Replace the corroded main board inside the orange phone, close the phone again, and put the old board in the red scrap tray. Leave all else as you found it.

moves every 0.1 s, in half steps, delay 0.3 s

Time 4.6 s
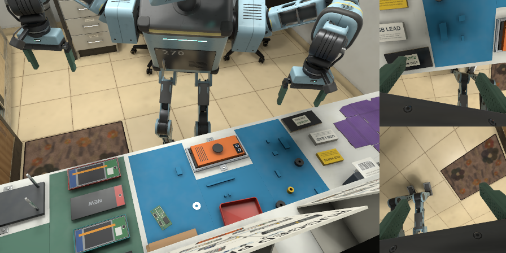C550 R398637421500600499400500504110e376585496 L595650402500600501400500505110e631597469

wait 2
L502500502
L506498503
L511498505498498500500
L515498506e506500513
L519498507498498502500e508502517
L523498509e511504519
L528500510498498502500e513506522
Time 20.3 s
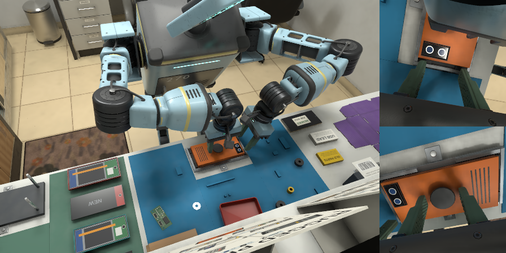C550 R532686381500600500405500467050e458622364 L554688389475597493470500596052e634628435

R500498500500502500460 L500508500
R500498500502500500490 L498512500
R500498500500500500490 L496516501
R500502498500500500490 L492518499
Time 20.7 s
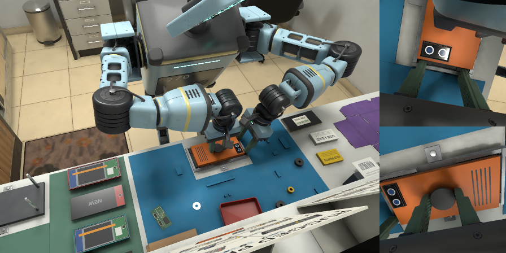C550 R532687381500600499405500467037e457622364 L554690389475596492470500596052e634629435

L490520497
L490522497
hold
hold
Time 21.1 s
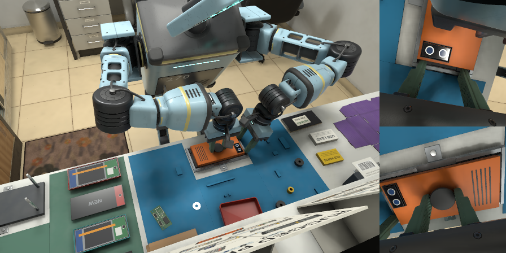C550 R532686381500600500405500467037e457622364 L554690389475596491470501595052e634629435

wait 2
R500500498
R498498498
R497494496
R497490496
R500490498
R500492498
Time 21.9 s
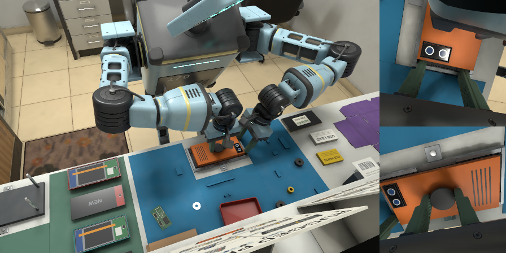C550 R532686381500600500405500467037e457622364 L554690389475597492470501595052e633629435

R500490498e503486504
R500488498
R499492496
R499498496
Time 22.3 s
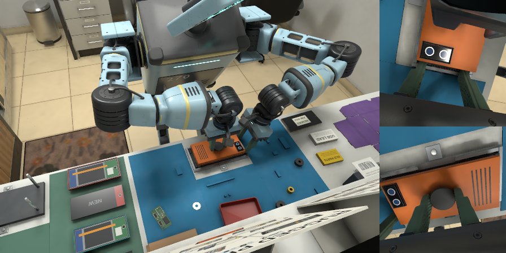C550 R532684381500600500405500467037e457620365 L554690389475597492470501595052e633629435

hold
hold
hold
hold
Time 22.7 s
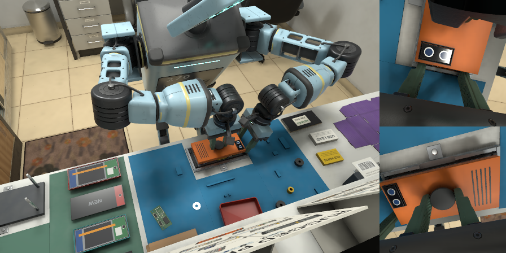C550 R532682381500600500405500467037e457619365 L554690389475597492470501595052e633629435

R497502494
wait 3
R497492496500498500500
R493482495500494500500
R485480492500484500500
R476484489500474500500
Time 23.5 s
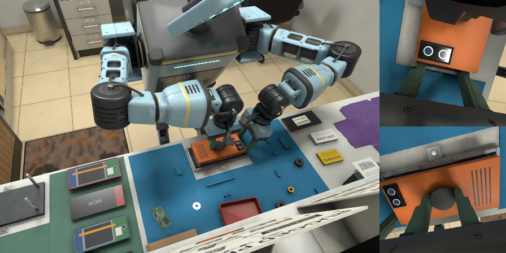C550 R532682381500600500406500467037e457619365 L554690389475597492470501595052e633629435

R470490488502468500500
R466494487502464500500 L490520497
R466496487500462500500 L494510499
R468496486500464500500 L498498500
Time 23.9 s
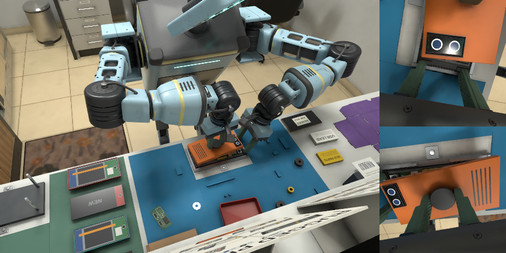C550 R528678379500600500413500451037e452619364 L554690389475597492470501595052e633629435

R468498488500464502500e470500500 L500484500e502484502
R468500490500464502500e470500500 L498468500500502500500
R468500490500464500500e468504500 L486460498501502494500
R468500490500464500500 L471460492504500487526
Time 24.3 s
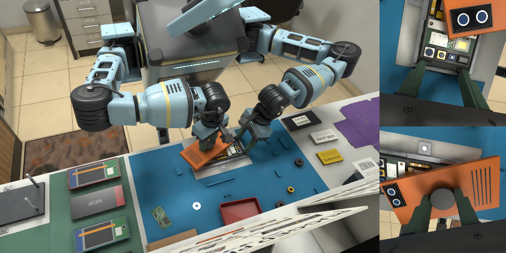C550 R520678376500600500430500429037e444620364 L554689389475597492470500596052e633628435

R468502488500464500500 L453474484509500477500
R468500488500464500500 L441490482510500472500
R466500489500464500500 L445508483509500475500
R468500490500462500500 L460518489505500479500
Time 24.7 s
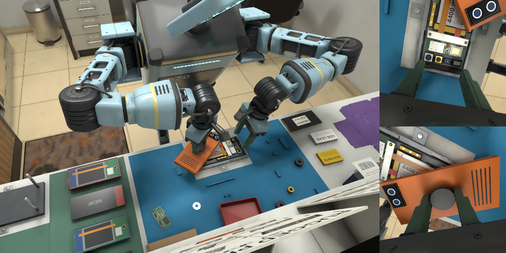C550 R514677374500600500452500412037e437621364 L548681387485599495471500596070e625621427

R470500490500462500500 L479524493
R470502490500464500500 L492524497502500498500
R468504490500464500500e465504507 L500516500
R466506491500464502500e465504507 L500506500
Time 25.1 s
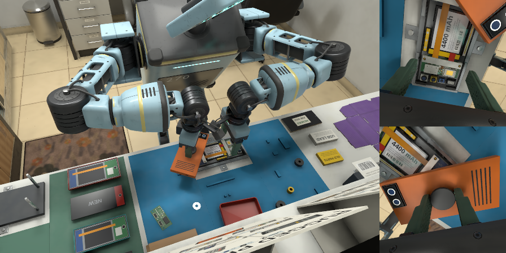C550 R507677372500600500478500402037e430623364 L539684385500600499471500596078e611618415

R466508491500464502500e469510506
R468512490500464500500e467514507
R470522488500464500500e469518506
R472530490500466500500e471520506
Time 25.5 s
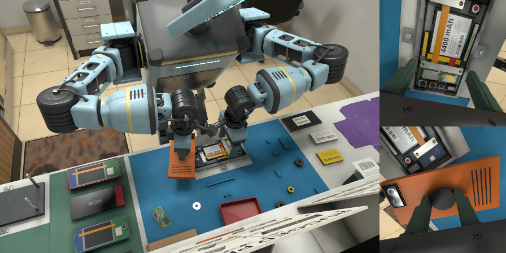C550 R500679369500600500506500400037e423625366 L539686385499600500471500596078e611619415

R479540493502474500500e478522505
R487538496500484500500
R494532499
R498522500
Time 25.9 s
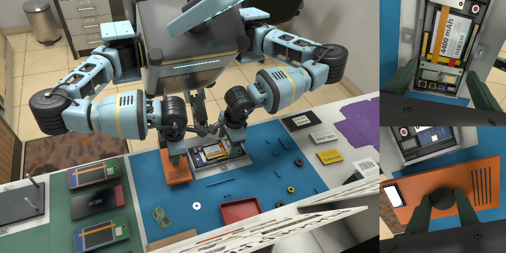C550 R494685367500600500529500404037e417629367 L539686385499600500471499596078e611620415

hold
R500504500
hold
hold
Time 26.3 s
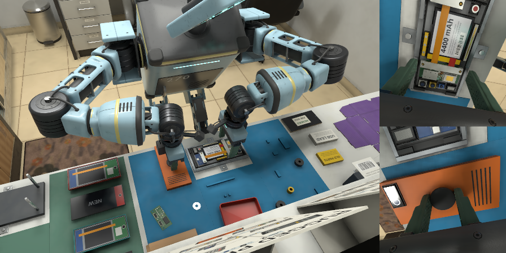C550 R493689367500600499532499405037e416631367 L539686385499600500471500596078e611619415

R500500500500500500500
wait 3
R500500500500500500514 L502502500
L502502500500502498500
L502506500
R500498500 L500508500
R500486500 L500510500
